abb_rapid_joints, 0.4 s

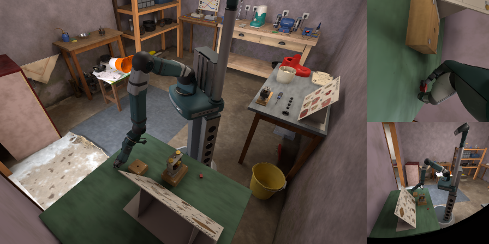R joints -23 53 120 -48 -58, 571 199 15, 63 -28 -72, 41 91 0, 15, tips 15 25 125, 16 68 125, 7 43 73. Torso joints 709. Base. Camera 508 912 883, -33 -67 -67, -91 42 2
MoveAbsJ [-23.4,53.4,119.5,-47.6,-57.7], vmax, fine, tool0;
g_MoveTo 15.4;
Set_thumb [15.4,25.2,124.7];
Set_index [15.6,68.3,125.3];
Set_middle [6.5,42.9,72.7];
Set_torso [708.5];
Set_base [0.0,0.0,0.0];

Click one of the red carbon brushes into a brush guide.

MoveAbsJ [-23.4,52.9,120.0,-46.9,-57.1], vmax, fine, tool0;
g_MoveTo 7.4;
Set_thumb [15.4,31.3,124.7];
Set_index [15.7,60.3,125.2];
Set_middle [6.5,43.1,73.4];
